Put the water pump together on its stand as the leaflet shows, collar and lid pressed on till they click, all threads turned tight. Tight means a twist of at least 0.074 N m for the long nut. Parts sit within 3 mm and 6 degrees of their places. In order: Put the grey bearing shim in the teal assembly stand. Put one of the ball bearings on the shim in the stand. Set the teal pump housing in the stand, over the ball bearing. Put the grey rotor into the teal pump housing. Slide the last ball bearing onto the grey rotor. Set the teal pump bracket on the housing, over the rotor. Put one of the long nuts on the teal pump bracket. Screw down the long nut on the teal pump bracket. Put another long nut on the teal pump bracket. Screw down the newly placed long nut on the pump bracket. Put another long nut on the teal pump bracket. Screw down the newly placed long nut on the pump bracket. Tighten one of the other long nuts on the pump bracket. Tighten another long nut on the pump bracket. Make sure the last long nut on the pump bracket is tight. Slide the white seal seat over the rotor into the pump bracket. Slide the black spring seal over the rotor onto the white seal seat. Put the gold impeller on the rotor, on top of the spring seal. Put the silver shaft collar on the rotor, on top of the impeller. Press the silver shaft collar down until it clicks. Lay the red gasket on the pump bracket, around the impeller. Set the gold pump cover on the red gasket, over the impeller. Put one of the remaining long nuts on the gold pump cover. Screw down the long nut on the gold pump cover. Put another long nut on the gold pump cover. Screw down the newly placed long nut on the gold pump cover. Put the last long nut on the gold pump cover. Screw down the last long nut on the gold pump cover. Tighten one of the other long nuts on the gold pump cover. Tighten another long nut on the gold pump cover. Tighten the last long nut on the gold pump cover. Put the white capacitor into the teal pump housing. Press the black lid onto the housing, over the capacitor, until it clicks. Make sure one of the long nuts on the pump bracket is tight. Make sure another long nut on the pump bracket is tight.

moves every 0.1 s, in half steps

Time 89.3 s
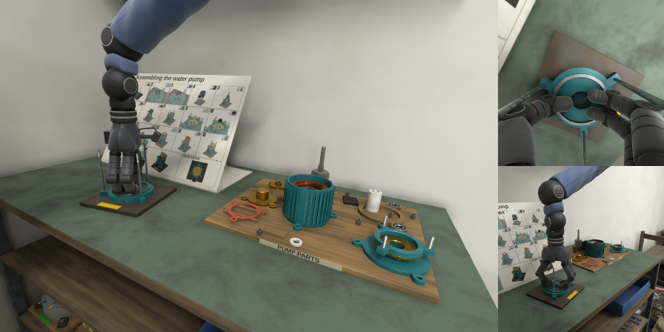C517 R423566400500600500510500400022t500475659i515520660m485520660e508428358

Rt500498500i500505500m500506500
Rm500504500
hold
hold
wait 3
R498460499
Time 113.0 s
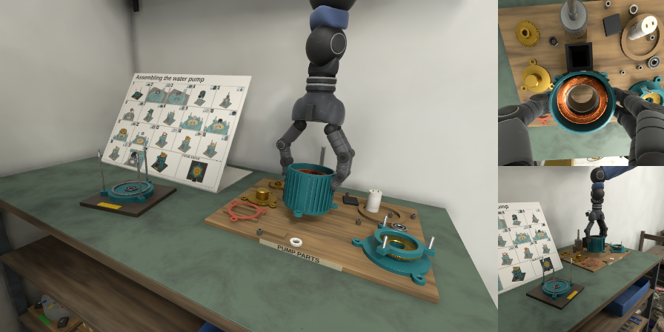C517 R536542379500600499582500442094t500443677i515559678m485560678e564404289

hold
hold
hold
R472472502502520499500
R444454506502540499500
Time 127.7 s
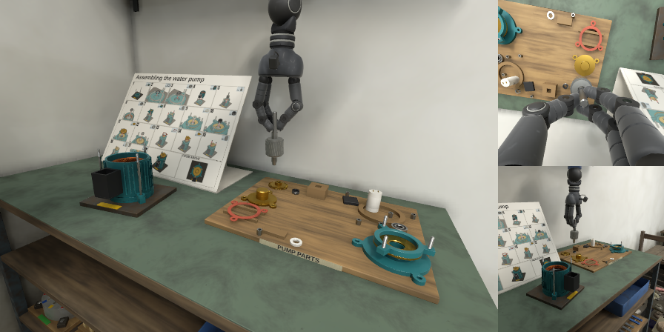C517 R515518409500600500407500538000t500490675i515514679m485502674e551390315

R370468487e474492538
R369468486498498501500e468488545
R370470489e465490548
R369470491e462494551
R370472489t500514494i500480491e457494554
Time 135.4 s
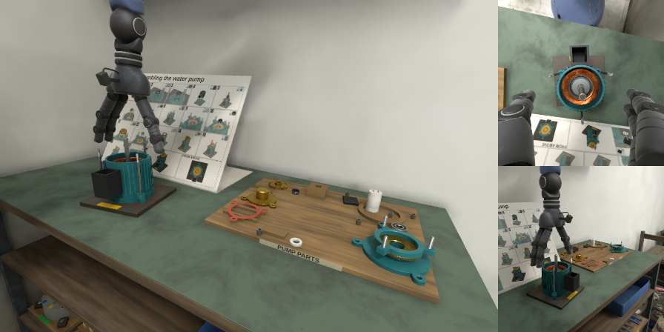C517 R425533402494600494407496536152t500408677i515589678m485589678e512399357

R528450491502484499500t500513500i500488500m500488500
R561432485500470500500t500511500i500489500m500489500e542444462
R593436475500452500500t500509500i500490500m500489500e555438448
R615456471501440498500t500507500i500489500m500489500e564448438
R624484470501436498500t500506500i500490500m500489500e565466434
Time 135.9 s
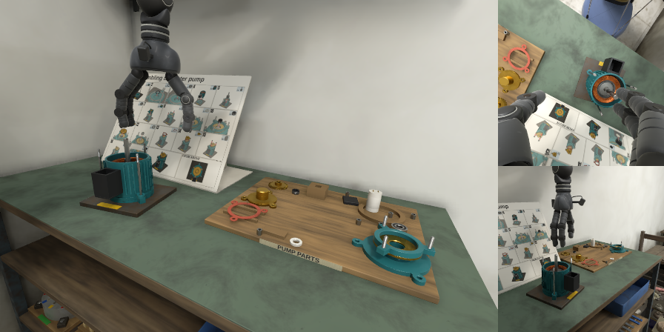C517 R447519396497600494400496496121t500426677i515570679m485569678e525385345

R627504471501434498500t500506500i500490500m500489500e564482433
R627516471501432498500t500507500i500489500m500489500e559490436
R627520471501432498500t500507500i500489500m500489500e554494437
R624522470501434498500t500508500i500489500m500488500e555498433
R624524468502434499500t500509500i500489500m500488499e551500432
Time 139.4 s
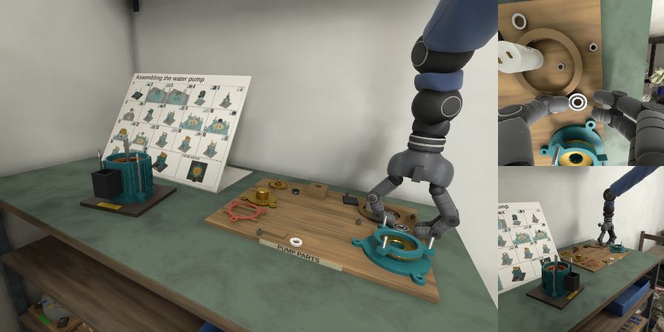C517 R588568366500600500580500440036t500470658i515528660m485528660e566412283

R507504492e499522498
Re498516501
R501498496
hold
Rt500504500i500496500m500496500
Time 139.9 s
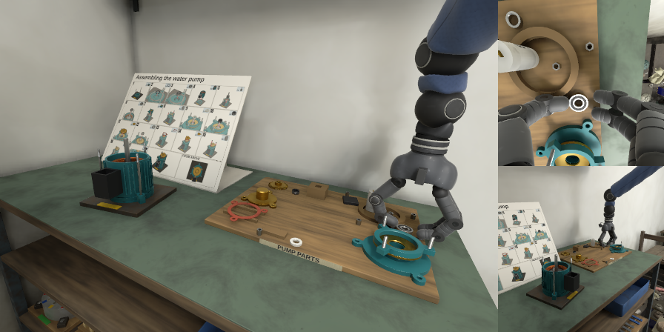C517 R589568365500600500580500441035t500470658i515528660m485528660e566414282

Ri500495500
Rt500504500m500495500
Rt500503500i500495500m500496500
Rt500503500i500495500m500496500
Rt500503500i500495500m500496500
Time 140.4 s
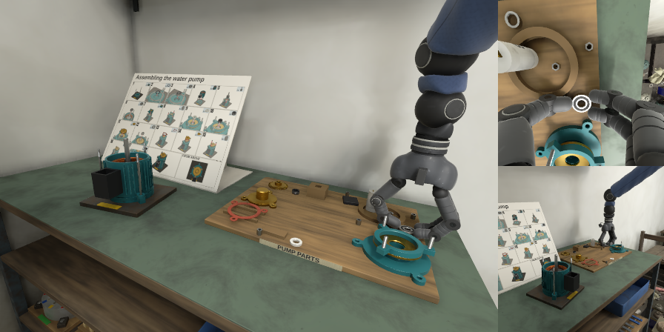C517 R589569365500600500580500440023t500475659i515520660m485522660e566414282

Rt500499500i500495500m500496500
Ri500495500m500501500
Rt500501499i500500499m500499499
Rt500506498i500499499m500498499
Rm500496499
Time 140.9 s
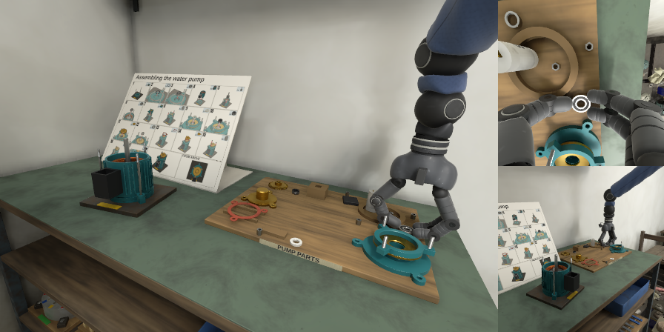C517 R589569365500600500580500440021t500476658i515519660m485521660e566413282

Ri500498499m500497499
Ri500497498m500496498
R499494498
R499492498t500505498i500495498m500494498e499512504
R496488499e501518498
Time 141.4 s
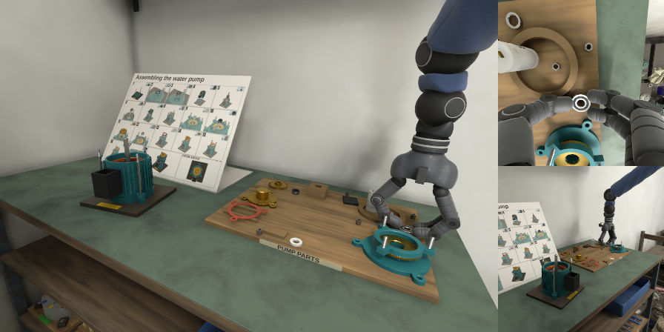C517 R589568365500600499580500440021t500476658i515518660m485521660e566414281

R496486499e499514496
R498480499
R496474499
R496470499
R498468499
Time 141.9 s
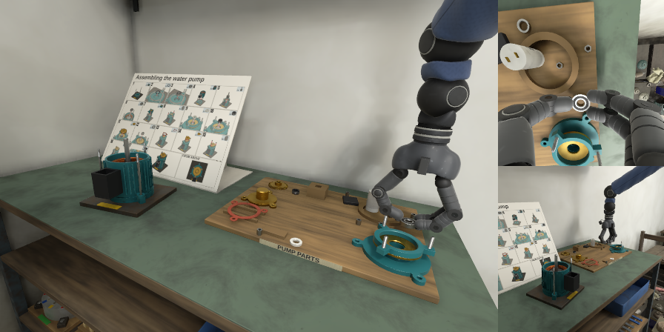C517 R589562365500600500580500440020t500476658i515518660m485520660e567413278

R498478499
hold
hold
hold
R476476503
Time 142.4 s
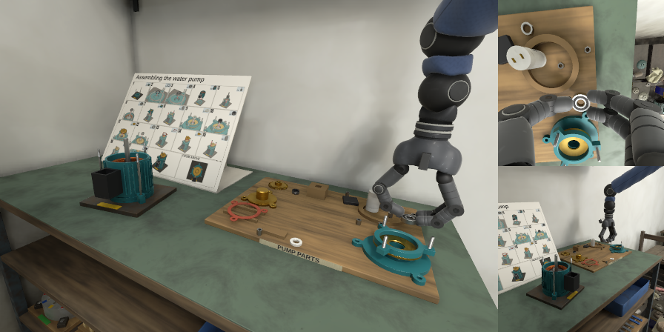C517 R589561365500600500580500440020t500476658i515518660m485520660e568412277

R450454508
R421438512t500506498
R401436517500502500500m500494497
R389448521t500507497i500494497e497482518
R382462524m500493497
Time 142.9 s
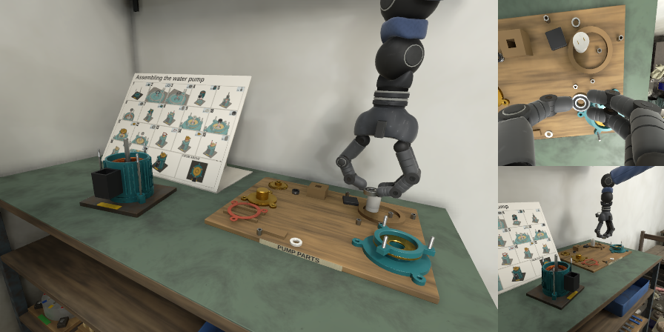C517 R565547370501600500580500440020t500476659i515518660m485520660e568407275

R378470524498502501500
R376472524
R376474524499502502500e488494547
R377474522e485494550
R374472523499502502500e484494556
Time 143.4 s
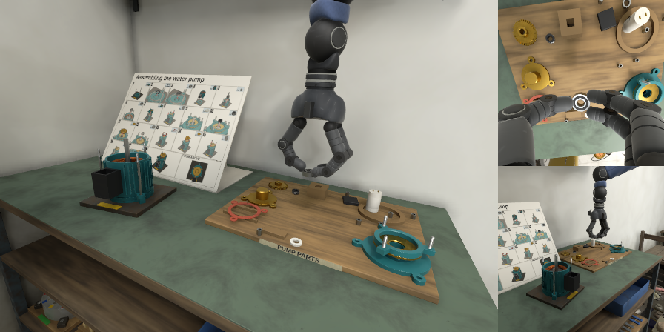C517 R532540377501600500579500438020t500476659i515518660m485520660e565405285

R376474524e477496562
R376476524500502500500e474496567
R376476524500504500500
R376474524
R377478522499502502500
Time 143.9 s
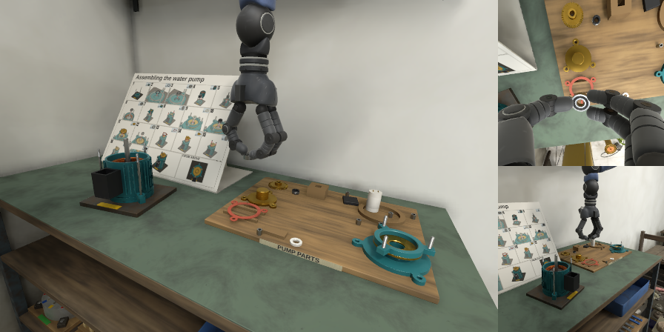C517 R499534384501600500577499436020t500476659i515518660m485520660e558403304

R377478522499502502500
R374478523e450494583
R374478523499502502500e446490584
R376478524e443498581
R377478522500502500500e441502579
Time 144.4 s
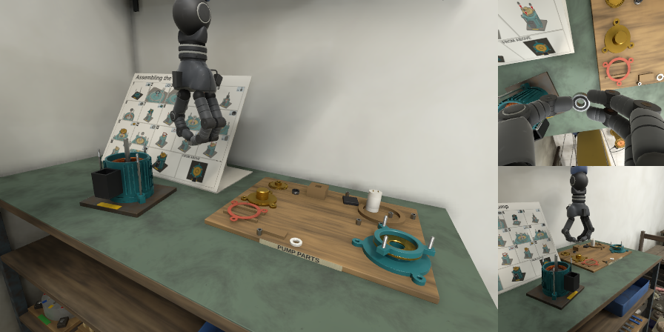C517 R466529391500600500576500435020t500476659i515518660m485520660e544402327

R377480522500502500500e432498582
R374482523
R376482524499502502500
R381488521
R389490521502502501500e425508563
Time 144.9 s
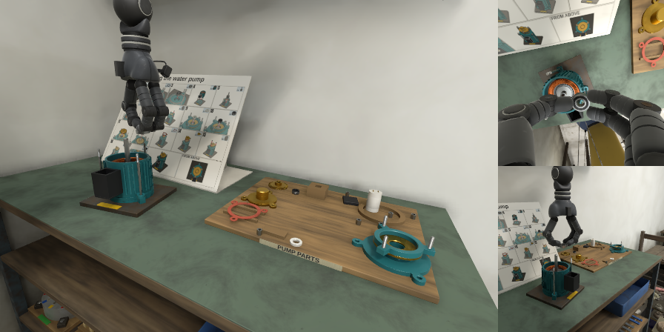C517 R433525397500600499574500433020t500476659i515518660m485520660e523402349

R416504515e441508551
R448514507
R476510503
hold
R499498498
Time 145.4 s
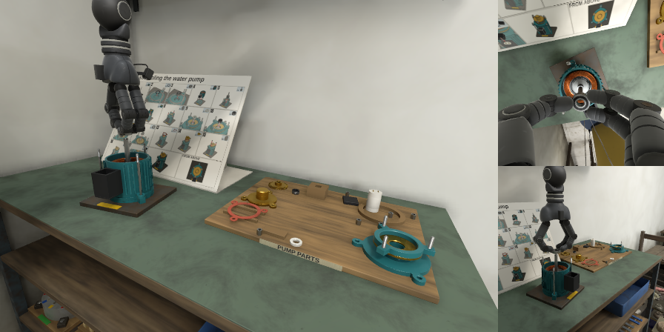C517 R423528399500600500574500433020t500476659i515518660m485520660e513404356

hold
hold
R499506504
R502514507
R503516505
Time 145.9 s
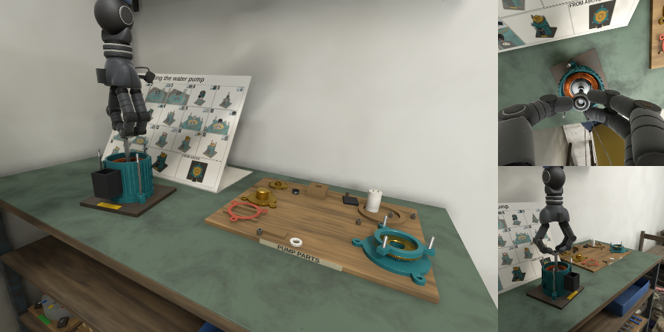C517 R424530401500600500574500433020t500476659i515518660m485520660e513405357

R500514500
hold
R499506498
hold
Ri500496499
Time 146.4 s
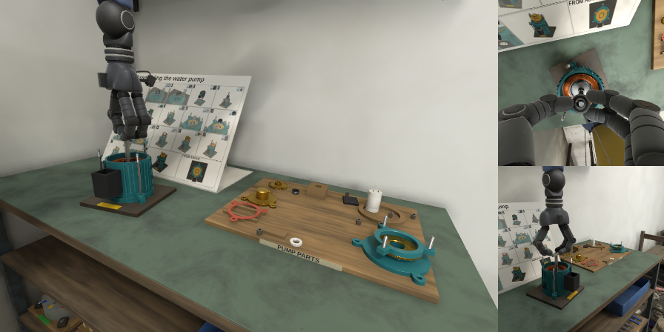C517 R424532401500600500574500433019t500476659i515517659m485518659e513406357

R499500498t500506498i500498500m500496499
R499518498
R499536498t500506497
R499550498i500497499m500497501
R499548498t500505498i500497499m500497500
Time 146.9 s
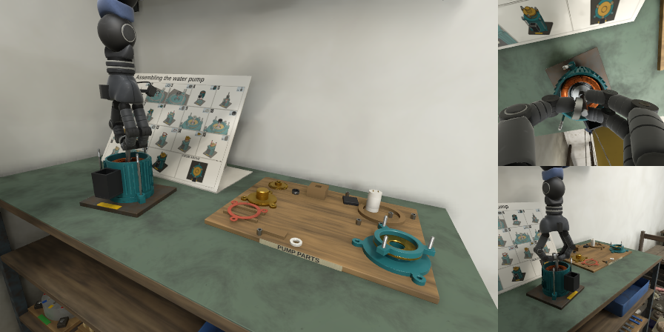C517 R424539401500600500574500433013t500480657i515514659m485516659e512411357

R499532498i500497499m500497500
R499518496t500505499i500497499m500496499
R499508496i500497499m500495498
Rt500506498i500497499m500494498
Rt500507497i500497499m500493497
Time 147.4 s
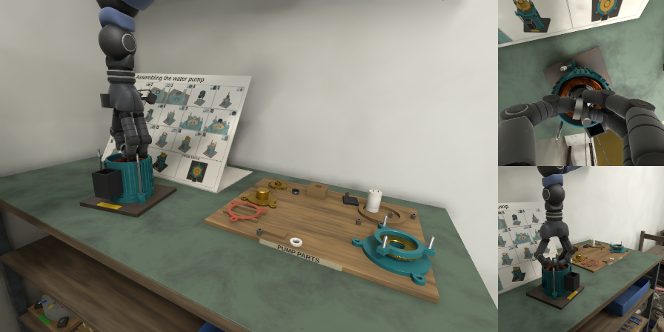C517 R424543401500600500574500433010t500481658i515511658m485516659e512414357

R499500496
hold
R498498499
Rt500506498m500495498
hold
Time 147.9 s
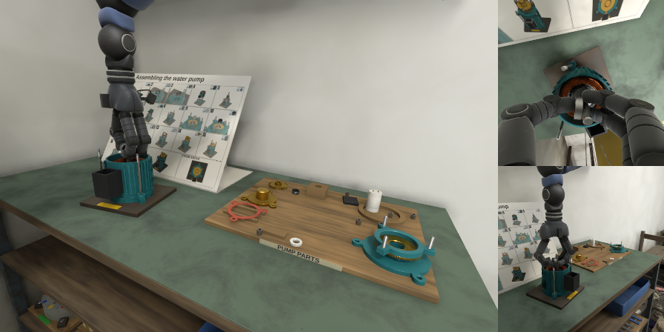C517 R424543401500600500574500433008t500482657i515510658m485514659e512414357

hold
hold
R501498496t500505498i500499500
Rt500504499i500500501m500496498
R501496496t500503500i500501501m500497499
R501492498t500502500m500498499
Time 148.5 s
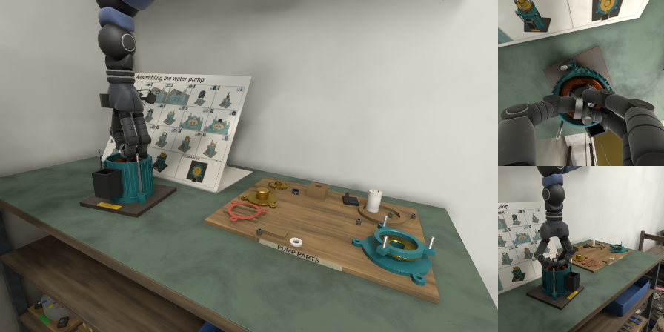C517 R424543401500600500574500433009t500481658i515511659m485514659e512414357

R501488498i500501500
R501486498m500499499
Rt500502499i500501500
hold
hold
hold
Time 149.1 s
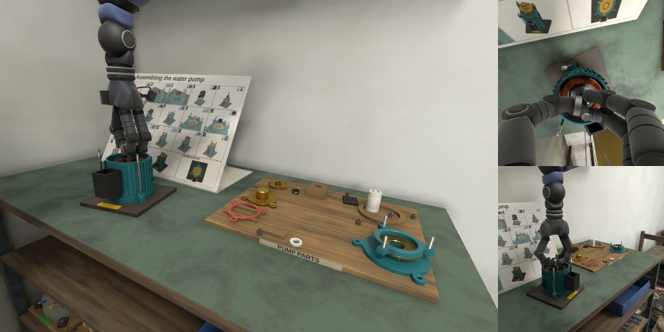C517 R424541401500600500574500433010t500481659i515512659m485514659e512413357

hold
hold
hold
hold
Rt500501499
hold
hold
Rt500502499
Rm500499500
Rm500499500
Rm500499500
Rm500500499
hold
hold
Rm500499500
hold
R499496498
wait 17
R498494499t500503498
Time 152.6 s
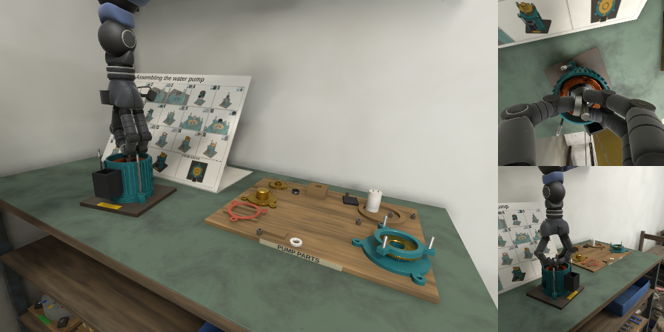C517 R424541401500600500574500433010t500480659i515512659m485514659e512413357

R498492499t500504498i500499500m500498499
R499490498
R499490498
hold
hold
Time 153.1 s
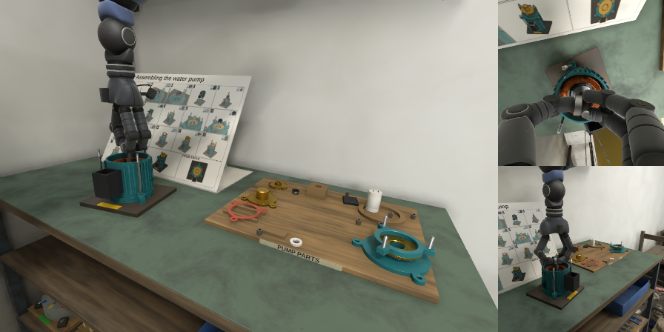C517 R424540401500600500574500433009t500481659i515511659m485514659e512412357

hold
R499492498
R499488498
R498486499
R498486499
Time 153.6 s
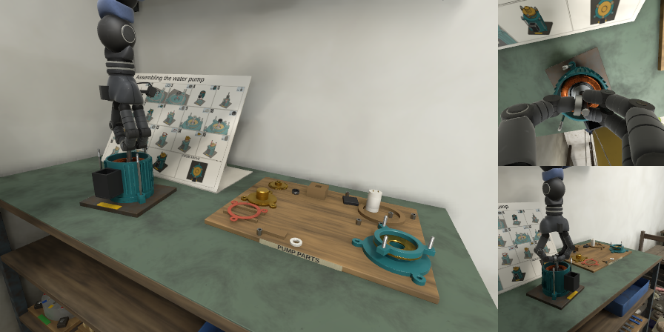C517 R424538401500600500574500433009t500481659i515511659m485514659e513411357

R499484498
R499484498
R498484499
R498484499
R498484499
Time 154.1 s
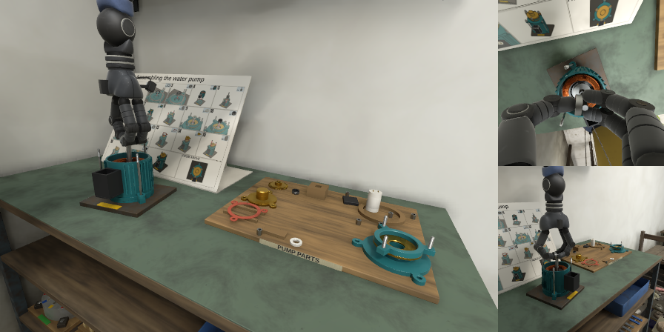C517 R424535401500600500574500433009t500481659i515511659m485514659e513409357

R499486498m500498499
R499486498
R498488499
R498492499i500499500
Rt500502500
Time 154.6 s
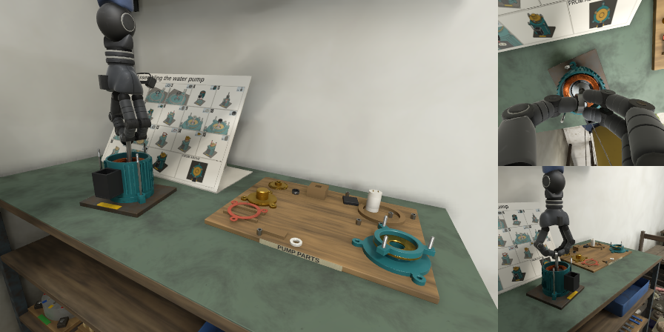C517 R424533401500600500574500433007t500483658i515512660m485513659e514408356

hold
Rm500498500
hold
hold
R497498497
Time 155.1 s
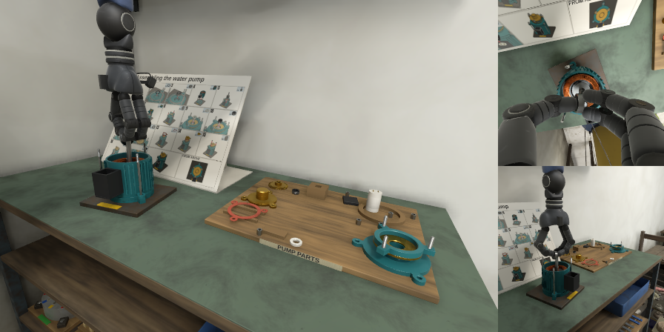C517 R424533401500600500574500433006t500483659i515512660m485513659e513408356

R497498495
Rt500502499i500498499
R499498498
hold
Rm500498499
R499496498t500503499m500497499
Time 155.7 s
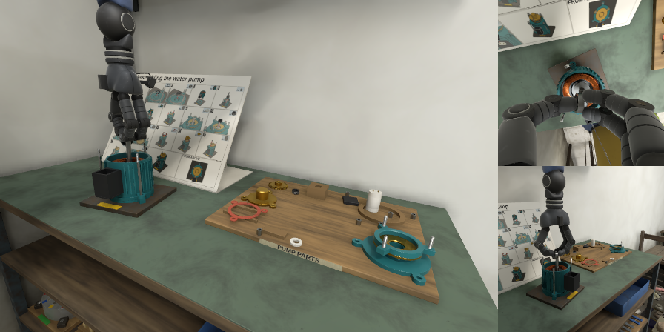C517 R424533400500600500574500433006t500483659i515511660m485512659e514408356

R498494499t500504498i500498499
R498492499i500497499
R497488497
R497488497t500504498
R498488499
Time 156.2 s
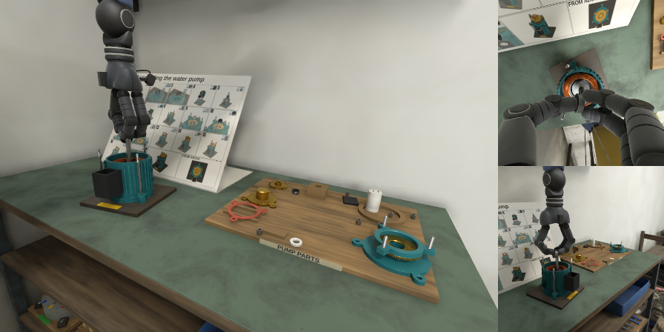C517 R424531400500600500574500433005t500483659i515511660m485511659e514407356

R498488499t500503499i500498500
R496488499
R496486499i500498499
R496484499t500503498i500497498
R499482498
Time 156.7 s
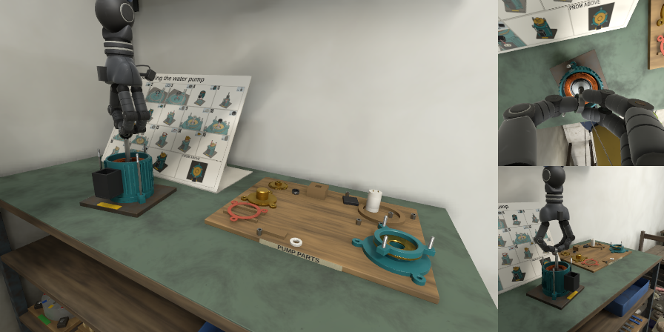C517 R424528401500600500574500433005t500484659i515511660m485511659e514405356

R499482498
R496484499i500498499
hold
hold
R499498498
hold
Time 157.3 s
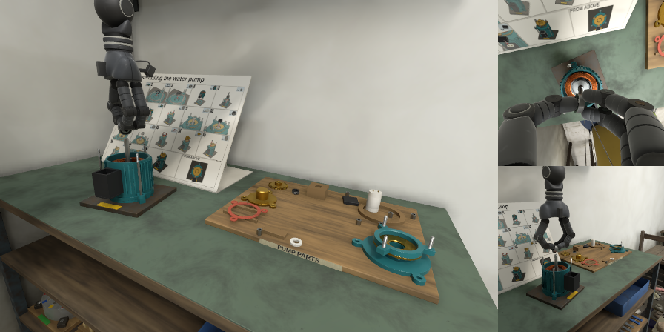C517 R424526401500600500574500433005t500484659i515511660m485511659e514404356

R512498489502508501500i500497499
R533500474503524503500
R554506460507540506500e574514441
R567512449510550507500i500497498e587518424
R572524448510552507500t500504498m500497499
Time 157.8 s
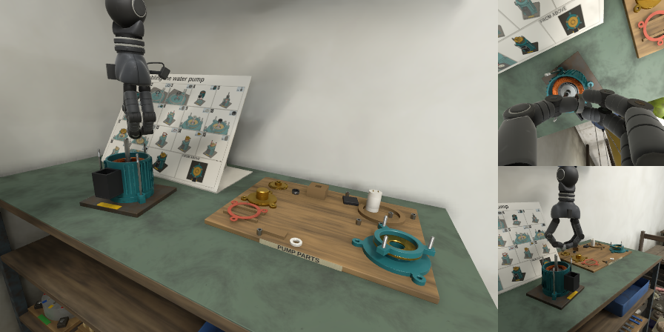C517 R435528393497600505554506416005t500484659i515511660m485511659e528406344

R567540451511548505500i500496498
R557554456510544503500t500505497m500497498
R547568460508538502500
R543574467508534502500m500497498
R538580470508530502500e529552450
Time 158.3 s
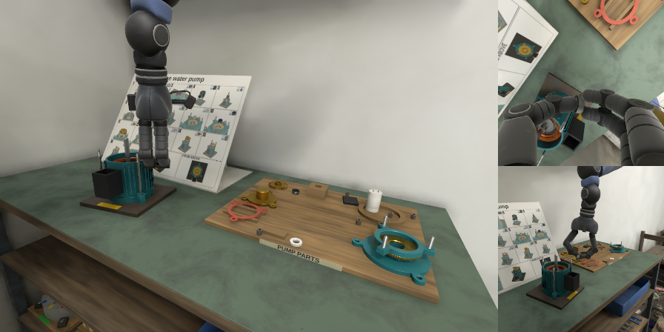C517 R451544382497599515517515403004t500484659i515511660m485511659e543419327

R536580471508526500500e523548457
R533580472506524500500e520548460
R526572476506520500500
R517556486504514499500
R507536492
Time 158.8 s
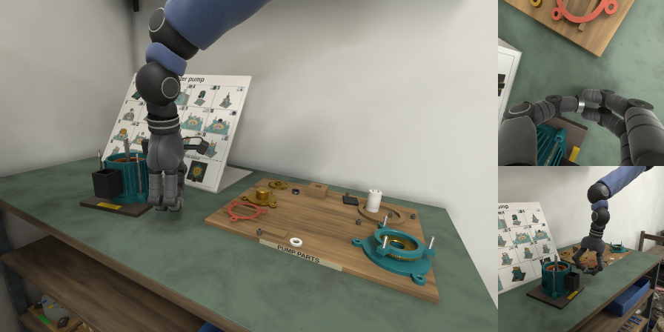C517 R459564377501598520496520402004t500484658i515511660m485511659e547431319

hold
R499500498t500504498m500498499
R499496498502500501500t500503498i500497498
hold
hold
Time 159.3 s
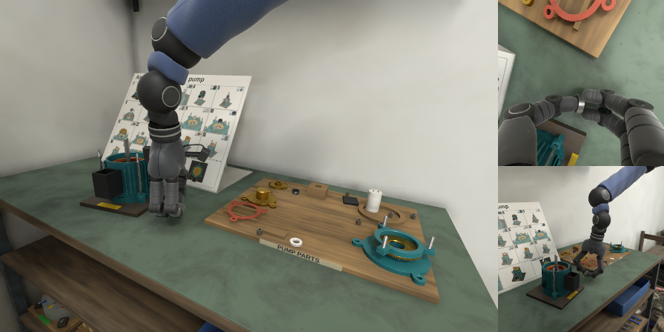C517 R460566376501598520496520402005t500484658i515511660m485511659e547432317

R496510499513500500500
R494522498521500498500
R497522495517500499500
R499512496506500500500t500503499
R499508496498500499500t500501500i500499500m500499500
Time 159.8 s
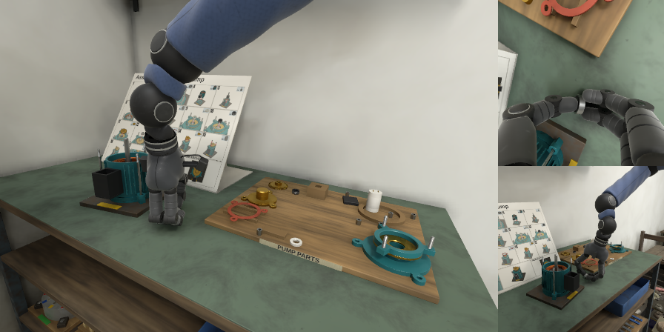C517 R460570376501595531496531405005t500484658i515511660m485511659e549437313

R497506497494500500500t500499501i500501500m500501500
R496504499494500500500t500498501i500502500m500503500
R499504498494500500500t500496501i500503500m500504500
R499502498492500500500t500495501i500504500m500505500
R499500498492500500500t500487502i500513500m500512501
